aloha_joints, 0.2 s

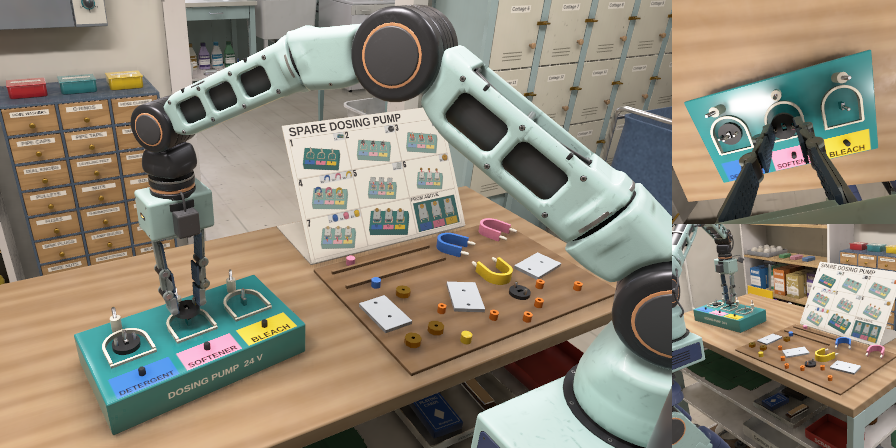R joints -33 52 5 65 -4 63 30, 539 370 119, -1 0 -100, 14 -99 0, 32. Torso joints 344. Base. Camera -208 512 635, 78 -43 -46, -47 -88 3
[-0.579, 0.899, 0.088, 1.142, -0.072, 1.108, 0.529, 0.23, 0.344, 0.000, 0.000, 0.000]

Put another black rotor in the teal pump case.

[-0.580, 0.911, 0.087, 1.151, -0.073, 1.085, 0.529, 0.20, 0.344, 0.000, 0.000, 0.000]
